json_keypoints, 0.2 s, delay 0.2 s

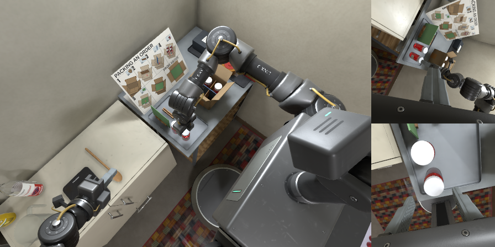R 444 -55 156, 0 0 -100, -4 -100 0, 65. L 470 277 417, 29 -71 -64, 24 -59 77, 0. Base. Camera 231 168 1036, 24 -26 -93, -77 -63 -2
{"right": {"points": [444.3, -55.9, 276.0, 446.1, -13.0, 156.2, 442.7, -98.0, 155.9]}, "left": {"points": [435.4, 362.7, 494.0, 472.4, 271.3, 424.8, 467.6, 283.2, 409.4]}, "base": [0.0, 0.0, 0.000]}

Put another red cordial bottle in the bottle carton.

{"right": {"points": [451.0, -51.3, 242.2, 452.3, -8.4, 122.4, 449.7, -93.5, 122.1]}, "left": {"points": [435.7, 362.5, 493.9, 472.7, 271.2, 424.7, 467.9, 283.1, 409.3]}, "base": [0.1, 0.0, 0.000]}
